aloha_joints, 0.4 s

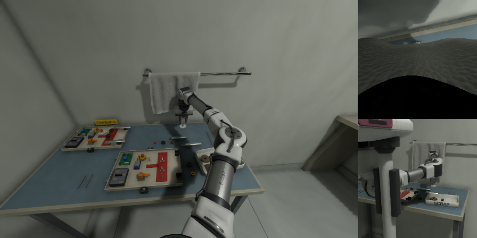R joints 38 95 -86 63 89 -86 22, 926 -74 47, 20 1 -98, 5 -100 0, 29. Torso joints 481. Base. Camera 259 -5 519, 83 -5 -56, -6 -100 0
[0.670, 1.664, -1.496, 1.098, 1.545, -1.493, 0.380, 0.26, 0.481, 0.000, 0.000, 0.000]

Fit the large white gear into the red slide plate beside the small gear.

[0.664, 1.660, -1.507, 1.089, 1.542, -1.480, 0.376, 0.26, 0.481, 0.000, 0.000, 0.000]
